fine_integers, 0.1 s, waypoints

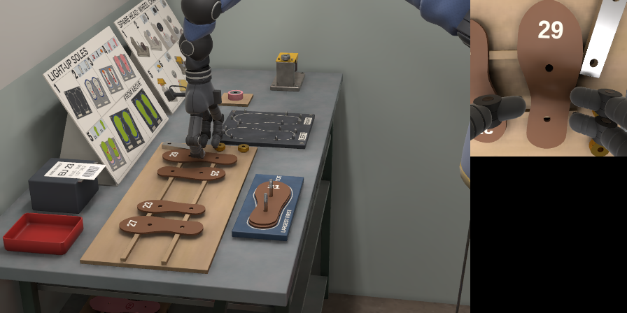R 691 -426 38, -4 2 -100, -42 -91 0, 46, tips 0 -36 161, 15 32 162, -15 34 163. Camera 870 1295 789, -13 -90 -41, -99 16 -3
69084,-42603,3836,-30605,6722,619,4598,0,-3574,16146,1517,3181,16241,-1517,3367,16255

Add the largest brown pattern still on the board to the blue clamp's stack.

69205,-42649,3901,-30626,6812,736,5193,0,-3805,16218,1517,3647,16311,-1517,3637,16318
